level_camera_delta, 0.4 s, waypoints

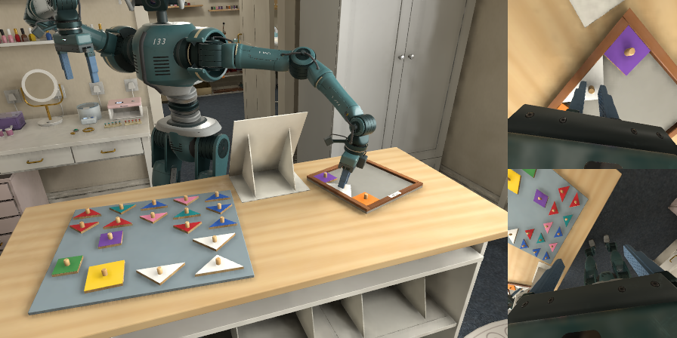R -518 208 1068, 0 100 0, -86 0 51, 110. L 275 574 1034, -18 98 10, 48 -1 88, 23. Base. Camera 613, -2 45 89, 100 4 0

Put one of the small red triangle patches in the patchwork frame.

R500500500 L498480499500500501501 B500500500
